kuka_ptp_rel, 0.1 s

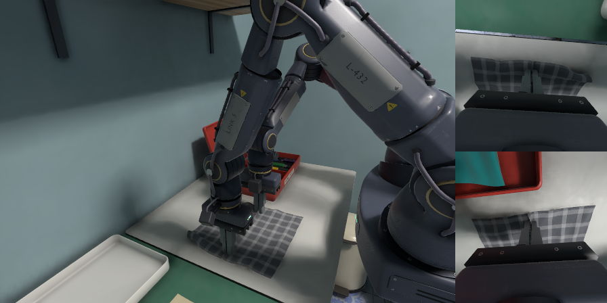R joints -6 67 30 95 -64 54 -13, 436 28 14, 0 0 -100, -100 2 0, 3. L joints -11 47 -20 108 -13 25 -82, 440 216 14, 0 0 -100, 100 -2 0, 2. Torso joints 537. Base. Camera 190 631 451, 47 -81 -36, -87 -49 -4

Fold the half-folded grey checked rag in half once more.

R: PTP_REL {A1 -0.09, A2 0.02, A3 0.03, A4 -0.07, A5 0.05, A6 0.06, A7 0.02}
R: GRIP(5.6)
L: GRIP(0.0)
